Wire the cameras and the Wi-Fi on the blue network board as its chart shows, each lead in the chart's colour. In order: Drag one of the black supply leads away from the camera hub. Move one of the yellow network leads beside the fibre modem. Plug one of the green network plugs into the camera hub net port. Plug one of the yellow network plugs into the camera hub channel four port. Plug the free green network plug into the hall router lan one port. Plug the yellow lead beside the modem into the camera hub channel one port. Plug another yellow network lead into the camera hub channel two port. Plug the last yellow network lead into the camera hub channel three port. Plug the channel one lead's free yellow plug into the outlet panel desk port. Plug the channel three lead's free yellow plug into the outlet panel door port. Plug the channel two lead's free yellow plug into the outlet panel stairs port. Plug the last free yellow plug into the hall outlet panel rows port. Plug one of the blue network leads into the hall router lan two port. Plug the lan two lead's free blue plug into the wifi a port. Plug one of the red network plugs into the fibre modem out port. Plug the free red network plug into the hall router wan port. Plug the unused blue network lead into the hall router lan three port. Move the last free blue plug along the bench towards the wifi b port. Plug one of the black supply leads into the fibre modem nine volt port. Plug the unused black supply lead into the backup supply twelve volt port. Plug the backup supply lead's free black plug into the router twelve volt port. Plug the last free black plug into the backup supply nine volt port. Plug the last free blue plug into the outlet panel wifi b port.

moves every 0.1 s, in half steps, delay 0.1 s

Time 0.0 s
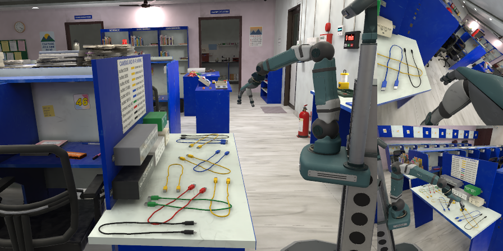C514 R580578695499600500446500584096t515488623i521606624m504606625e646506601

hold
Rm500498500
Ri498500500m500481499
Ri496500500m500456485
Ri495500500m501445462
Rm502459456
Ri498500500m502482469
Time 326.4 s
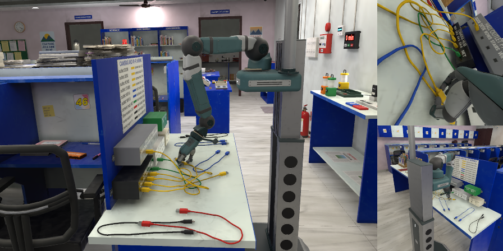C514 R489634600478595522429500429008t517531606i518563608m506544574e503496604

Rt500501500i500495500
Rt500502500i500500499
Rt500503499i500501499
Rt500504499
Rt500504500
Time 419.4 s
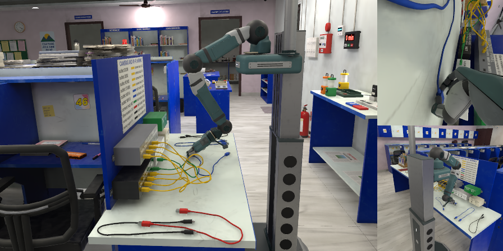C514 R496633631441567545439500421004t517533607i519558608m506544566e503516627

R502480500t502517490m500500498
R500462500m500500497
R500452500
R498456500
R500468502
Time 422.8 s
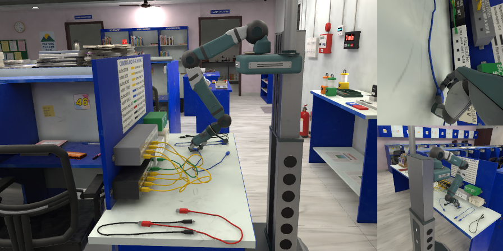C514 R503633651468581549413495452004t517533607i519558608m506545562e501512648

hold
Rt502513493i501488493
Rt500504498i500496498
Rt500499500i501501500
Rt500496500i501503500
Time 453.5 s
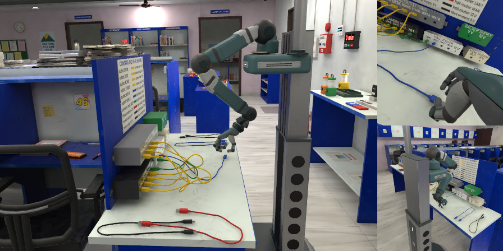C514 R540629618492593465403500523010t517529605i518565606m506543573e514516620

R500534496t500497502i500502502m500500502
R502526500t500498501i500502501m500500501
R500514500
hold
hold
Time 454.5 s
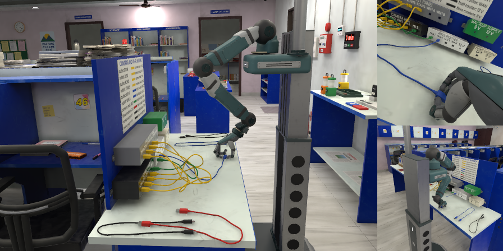C514 R540634617493593465402500522007t517531607i518563608m506543574e515520619

Rt500501500i501495500
Rt500497500i501495500
Rt500498500i500499500
Rt500502499i500499499
Ri500498498m500500497
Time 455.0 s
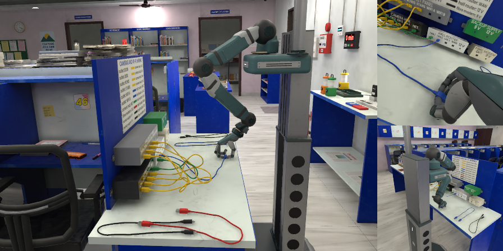C514 R540634617493593465402500522006t517530607i518559608m506543573e515520619

Rt501504499
Ri501497499m500500497
Rt500501499m500500497
hold
R498500500506492500500i500497499
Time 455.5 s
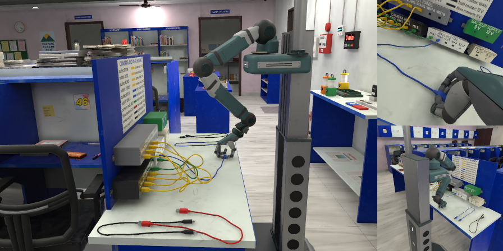C514 R540635617493593465402500522004t518532606i519558608m506543569e516520619

R496500500514482499500
R490500499528466498500
R486500499540450499500
R482500499548436502500
R484500499551430508500
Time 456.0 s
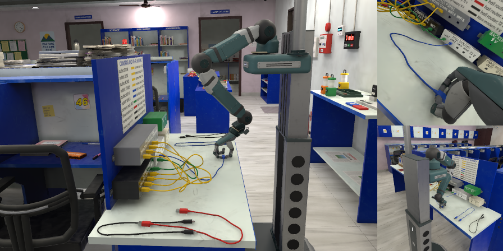C514 R538635618500600491401499487004t518532606i518558608m506543568e513513617

R484498499549426516500
R484500499548426522500
R482500499549426530500
R482502499547428540500
R484502499544436549500
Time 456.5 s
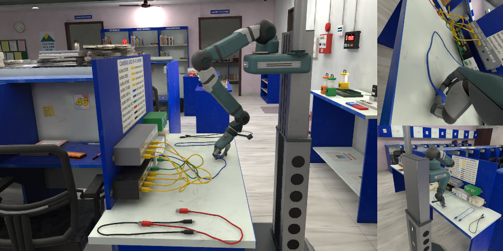C514 R533634619476594525426499433004t518532606i518558608m506543568e514512613

R484502499540444553500t500502499m500501499
R486504501534458546500
R490504501523474534500m500501498
R494504500512488519500m500500499
hold
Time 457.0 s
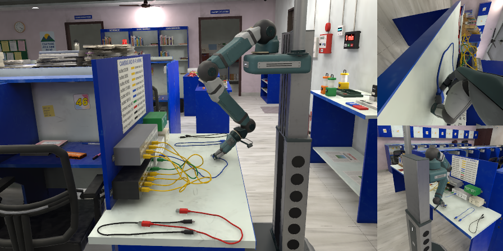C514 R528633620434568532457500410004t518533606i518559608m506544567e520524611

R498502500500500502500
hold
hold
hold
Rt500505498i502492496
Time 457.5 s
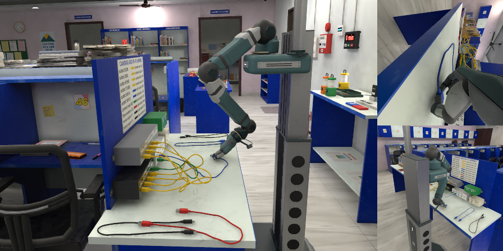C514 R528633620433567532458500409004t518533606i518559608m506544567e521525611

Rt501511495i503487493
R500492500t501515492i503483490m500500498
R504484502t502516491i501484490
R502468502t502517490m500500497
R500452500t502513493i500487492m500501498
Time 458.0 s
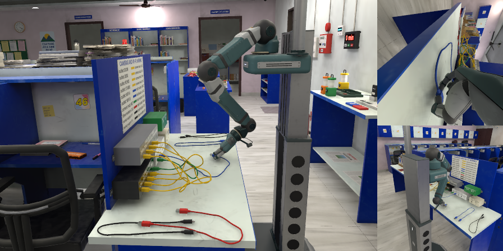C514 R528629620433567532458500409003t517533607i519558608m506544565e520523611

R500456500t501509495i501490494m500501498
R500468500t501509495
R500484502t501508496i498491495
Rt501507496
R500500500
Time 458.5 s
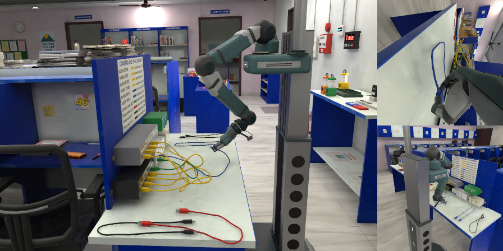C514 R528622620433567532457500410004t517533607i519559609m506545563e517518610

hold
hold
hold
R499486486500494498500
R499472464498488496500
R497462430497476492500
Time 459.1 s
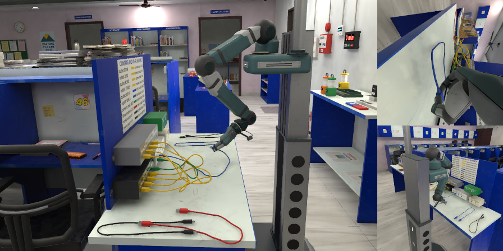C514 R528621619433567531459500409004t517533607i519558609m506545563e517517608

R494462402497468490500
R493482386497466490500t500508496i502489494
R495508386497470490500t500507496i502490494
R497524408497478490500t500509495i502488493
R499526440499486492500t500511494i502487492
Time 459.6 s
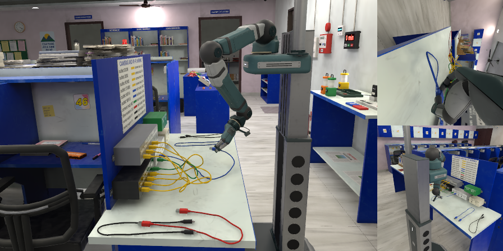C514 R526617592433573511484501401004t517533607i519558609m506545563e526501584

R502518470t501512494i503485491
Rt501514492i503484489
Rt501513493i503484490
Rt501509495i503488492m500500499
Rt501507497i501490494
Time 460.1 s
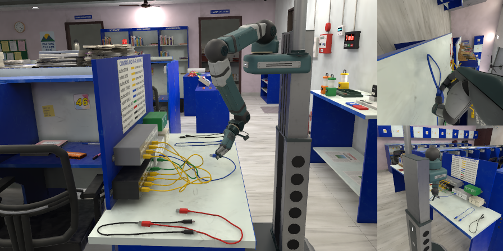C514 R526620586434575508488501401004t516533607i520558609m506545563e528501581

Ri499491494
hold
hold
hold
hold
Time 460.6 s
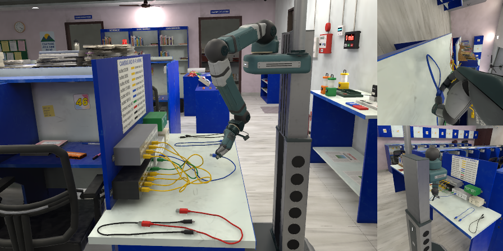C514 R526620586434575508488501401004t516533607i518558608m506545562e528501581

R502498500
R502486500e502488500
R500470500e500470500
R500456500e500456500
R500452500e500454500
R500456500t500507496i502490494m500500501e500456500
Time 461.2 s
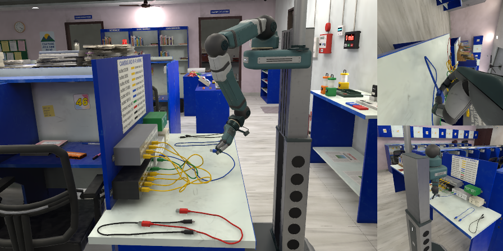C514 R526612586434575508488501401004t516533607i518558608m506545562e528493581

R500470500e500470500
hold
hold
hold
hold
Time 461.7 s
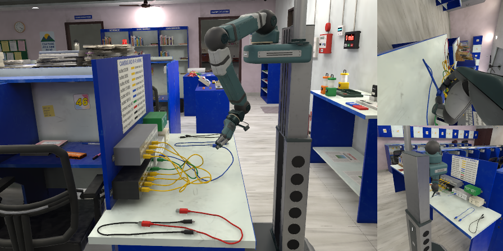C514 R526608586435575508488501401004t515533607i518558608m506545563e528489581

hold
B505500500
B518500500
B534500499
B547500497
B556500496
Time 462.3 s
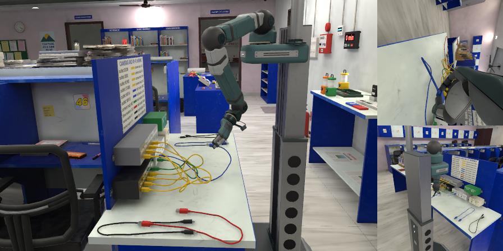C514 R517608587434575508488501401004t515533607i518558608m506545563e516489582

B559500496
B556500497
B546500497
B534500497
B518500498
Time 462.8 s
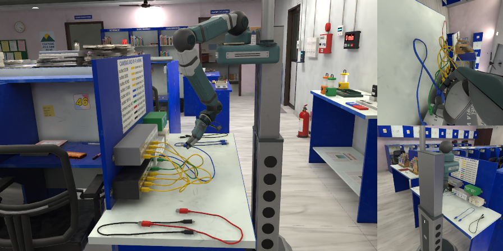C514 R489608590435575509487501401004t515533607i518558608m506545563e490489585

hold
hold
hold
hold
hold
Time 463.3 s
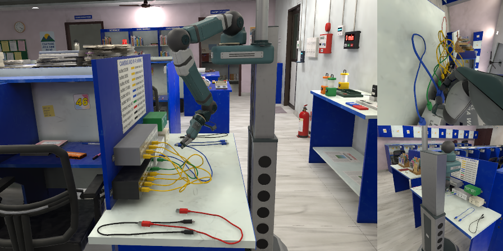C514 R487608590435575509487501401004t515533607i518558608m506545563e488489585

hold
hold
R516496495500494500500
R531490485500488500500
R547478467500480500500
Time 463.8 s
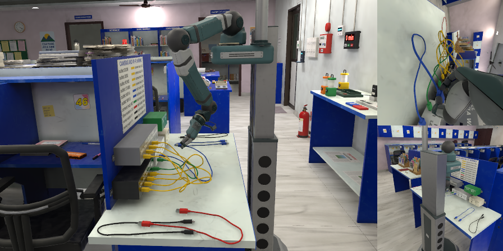C514 R488608590434575508489501401004t515533607i518558608m506545563e490489583

R554464451500474500500
R532454439500478500500
R496448434498486500500t500509495i502488493
R454452442498500500500t501511494i503487491
R424460457500510500500t500507496i502490494
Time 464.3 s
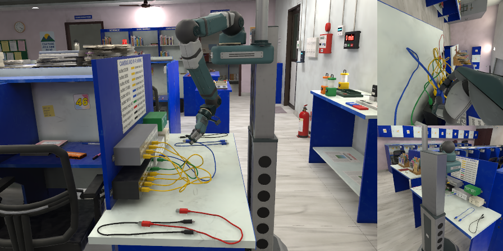C514 R494597576434575497506500400004t515533607i518558608m506545563e498475573

R413474472500514500500
R420486485500514500500t501508496i503489493
R443496495500512500500t501510495i503487492
R466500501500508500500t501509496i502488493
R484500501t501507496i499491495
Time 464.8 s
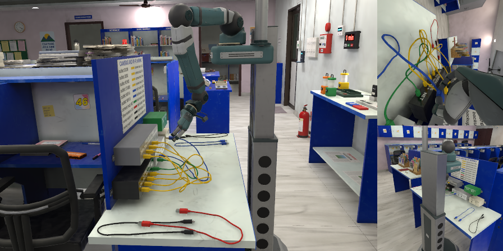C514 R476593571434575504495500400004t515533607i521558608m506545563e491466579

hold
hold
R500500502i501490494
hold
hold
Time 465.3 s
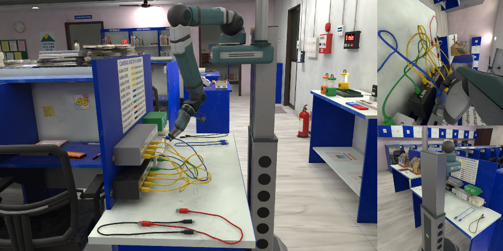C514 R475593571434575505494501400004t514533607i518558609m506545563e490466580

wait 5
R492504505498506498500
R485506509494510497500
R475510516489516495500
R470514521487520495500
R468516521485522493500
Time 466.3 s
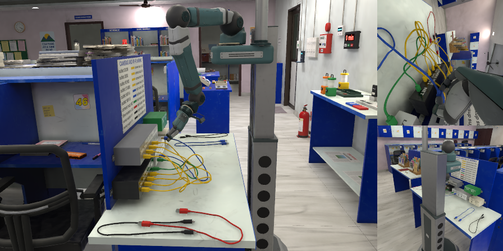C514 R471595573436577506485496401004t514533607i518558609m506545563e487468583

R470514519487520495500
R475508514492514497500
R481502510496508498500
R484500505
R486500503500504500500
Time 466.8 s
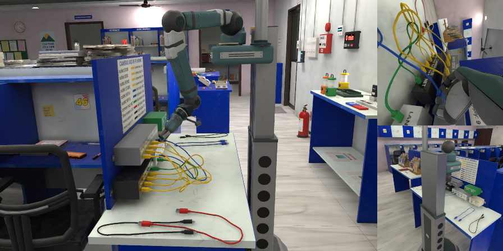C514 R465597577440579508472489405004t514533607i518558609m506545563e484471587

R488500505
R491498507500502500500
R493498509500502500500i502489493
R495498511500502500500t501509495i503487491
R497500510500502500500t501511494i503485490
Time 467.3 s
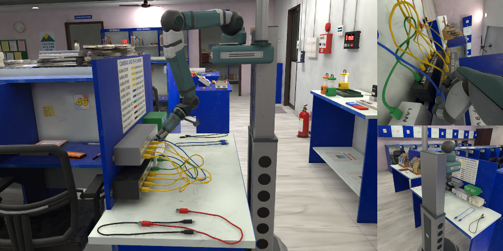C514 R463597578440579510470489405004t515533606i518559609m506545563e482470589

R497500508t501512494i504483489
R497502508500502500500t501514493i503482488
Rt502516492i503481488
Ri503481487
hold
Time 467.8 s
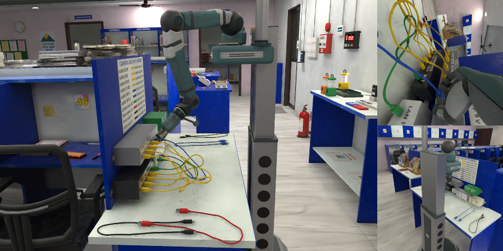C514 R463597579440579510469489405004t514533607i519559608m506545563e482470589

hold
R496500504494504501500
R496500504488508501500
R496500504488508501500
hold
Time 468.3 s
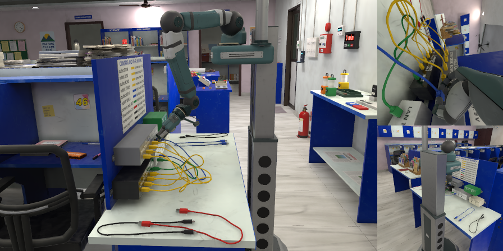C514 R463597579440579508467484407004t514533607i520559608m506545563e482472590

R496498504504498500500
R496500502516492499500
R496500502520490498500
R496500502520490498500
hold
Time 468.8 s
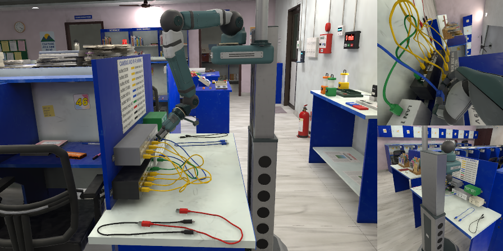C514 R463597579439579511471491405004t514533607i520559608m506545563e482470589

R496500504500502498500
R496500504492508499500
R496500504488508501500
R496500504490506501500
hold
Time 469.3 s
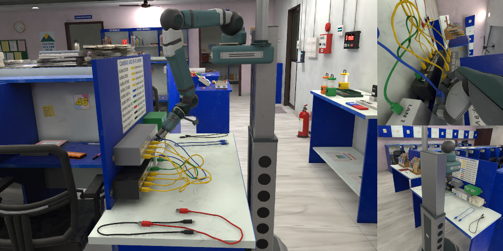C514 R463596579440579510470490405004t514533607i520559608m506545563e482470589

hold
hold
Rt504518489i503479486
R496500504t504519489i503479485
R492500505500502500500
R490500505
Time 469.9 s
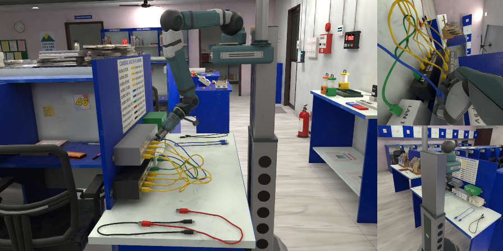C514 R462596579440579510469489405004t514533607i519559608m506545563e482470589

R486500505
R484500505500504500500
R480500506t505520488i503480487
R478500506
R480500506500504500500
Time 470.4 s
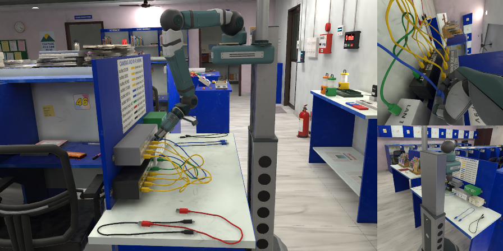C514 R460596579440579511468489406004t515533607i519559608m506545563e481469590

R482500506
R482500504
hold
hold
R484502503
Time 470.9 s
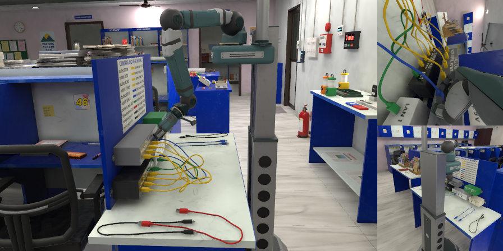C514 R460596579440579512468490406004t517533606i519560608m506545563e481469591

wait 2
R488502505
R494502505498502500500
R498502504498500500500
R502502504
hold
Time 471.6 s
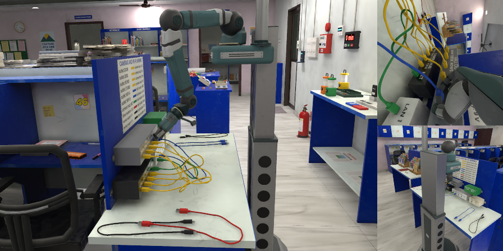C514 R460596579440579511468489406004t516533606i519560608m506545563e481469590

hold
R501502506
hold
hold
R500500502500500500500 B500500500
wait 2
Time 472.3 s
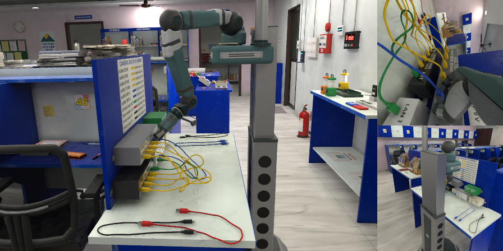C514 R460596579440579511468489406004t516533607i519560609m506545563e481470590

hold
R500500500
hold
hold
hold
Rt503515492i503484490
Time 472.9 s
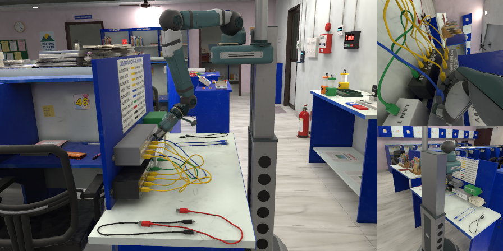C514 R460596579440579510469488406004t516533606i519559609m506545563e481469590

Rt501504498i501495498
Rt500499500i500501500
Rt500496501i500504500
Rt500494500i500507499
Rt500494501i499506499m500499505
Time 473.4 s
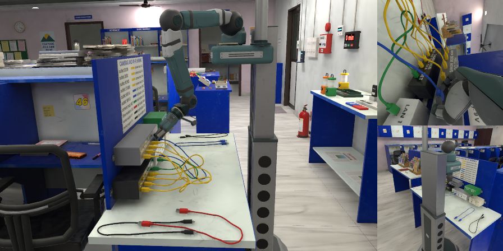C514 R460596579440579511468488406010t516530607i518563609m506545563e481469590

Rt501499499i499503499m500499506
Rm500500506
R500498502i500499499m500500506
R504492502t501501500i500499500m500500505
R510486501500500498500m500499504
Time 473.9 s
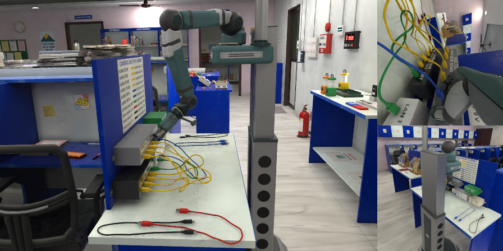C514 R460596579440579511468489406011t517528606i517566608m506544572e481469590

R522478500500496498500
R532474499500494500500
R540474498500492500500
R540480498500492500500
R532488497500494500500
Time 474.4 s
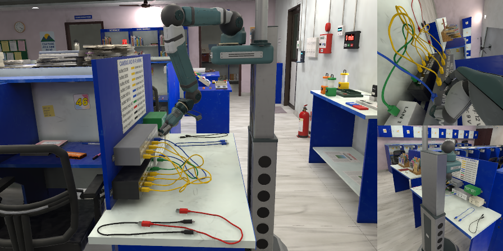C514 R467590579440579508472489405011t518529606i517565608m506543574e483465588

R522494498500496500500
R512496499
hold
hold
R500502504t500499500i500501500
R498504520501508494500t499495500i499505500
